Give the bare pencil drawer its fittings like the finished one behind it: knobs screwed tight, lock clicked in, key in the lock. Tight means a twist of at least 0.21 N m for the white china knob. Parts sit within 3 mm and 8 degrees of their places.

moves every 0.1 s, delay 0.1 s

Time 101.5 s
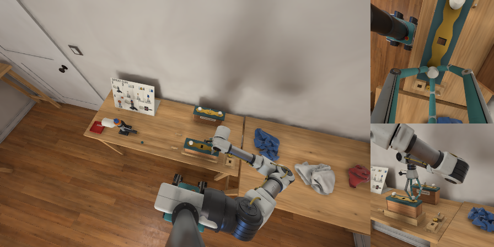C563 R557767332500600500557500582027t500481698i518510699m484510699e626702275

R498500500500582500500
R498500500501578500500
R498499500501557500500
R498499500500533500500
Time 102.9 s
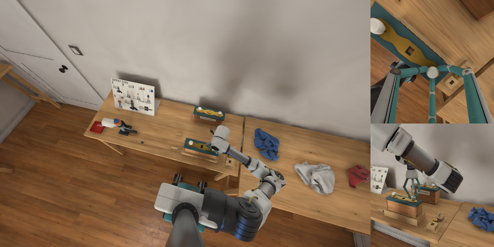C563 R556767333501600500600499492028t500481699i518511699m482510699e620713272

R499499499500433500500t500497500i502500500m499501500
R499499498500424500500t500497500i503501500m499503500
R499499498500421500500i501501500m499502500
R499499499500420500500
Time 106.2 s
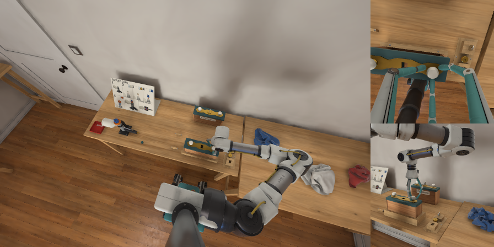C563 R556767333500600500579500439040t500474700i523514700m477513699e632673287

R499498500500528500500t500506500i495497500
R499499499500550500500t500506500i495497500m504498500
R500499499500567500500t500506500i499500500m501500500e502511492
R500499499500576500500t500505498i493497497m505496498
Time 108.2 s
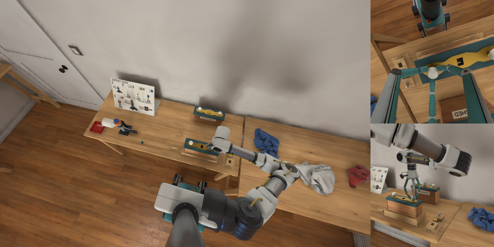C563 R557767332500600500464500593027t500482699i518509699m482511699e629696277

R498498499500582499500i479492493
R498498500500581499500
R498498500500581499500
R499498500501581500500e491520490
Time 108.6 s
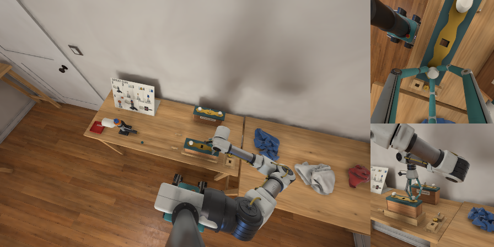C563 R556767332500600500539500592027t500482699i518510699m482511699e626702275

R499498500501581500500
R499498500501577500500
R499498499500557500500t500516495i476490492m521487493
R499498499500534500500t500514496i479492493m518489494
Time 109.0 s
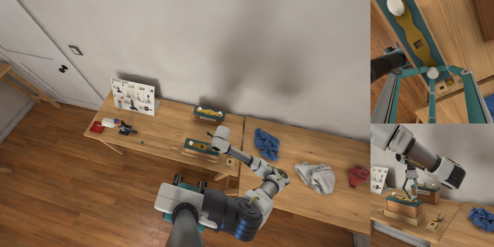C563 R556767333500600500598500520027t500482699i518510699m482511699e623709272

hold
Rt500516495i476490492m520487492
Rt500518494i474489490m523486491
Rt500520493i471488489m526485489
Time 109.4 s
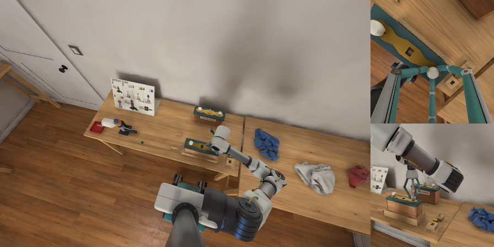C563 R556767333500600500600500490027t500482699i518510699m482510699e621712271

R499498498t500515495i478491493m520489493
R499498498500498499500t500505499i493497498m507496498
R499498498500492499500t500499500i501500500m499500500
R499498497500472500500t500499500i501501500m499501500
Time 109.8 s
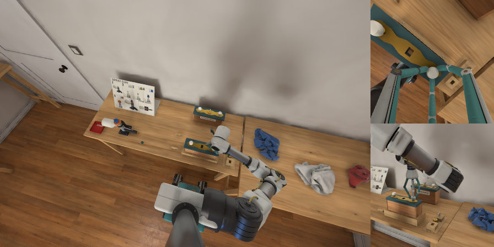C563 R556767333500600500600500490028t500481699i518510700m481510699e621712271

R499498497500449500500t500499500i501501500m498501500e513480504
R500498497500432500500t500498500i501501500m498502500
R500499497499424500500t500495500i504501500m496503500
R499499498499421500500t500494499i504501499m498502500
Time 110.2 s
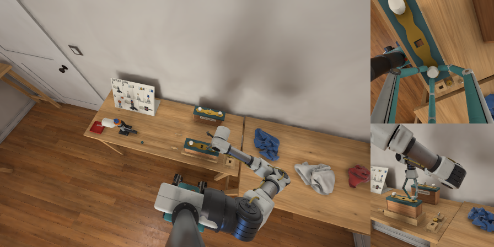C563 R557767332501600500595499531033t500479700i520512700m479511699e624708272

R499499498499419500500t500496500i502501499
R500499499500419500500i500501500e512476506
R500499499500419500500
R500499499500419500500
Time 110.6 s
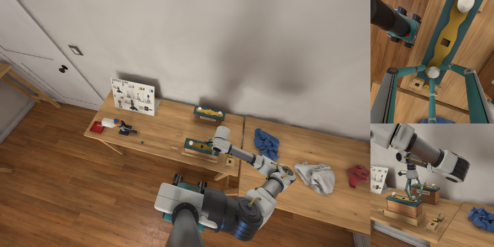C563 R557767332500600500528500596041t500473699i524513699m477513699e627701275

R500499499500419500500
R499499499500419500500
R499498500500419500500e508478506
R499498500500418499500
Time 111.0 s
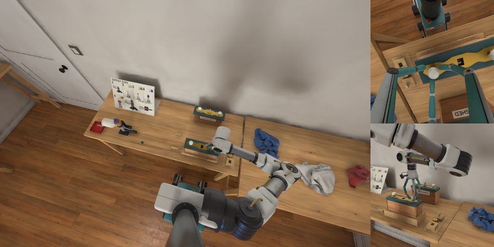C563 R557767332500600500444500583041t500473700i523513700m477513699e629695277

R499499500500418499500
R499499500499419499500
R499499500499419500500
R499499501499419500500
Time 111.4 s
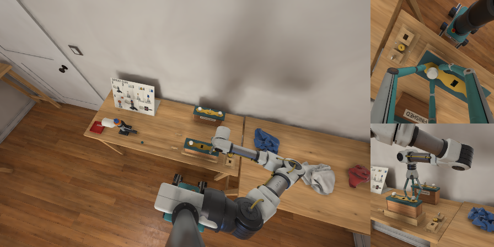C563 R557767332501600500401500510041t500473700i523513700m477513699e631689279

R499499501500419500500e504480506
R499499500500419500500
R498499500500419500500
R498499499500419500500
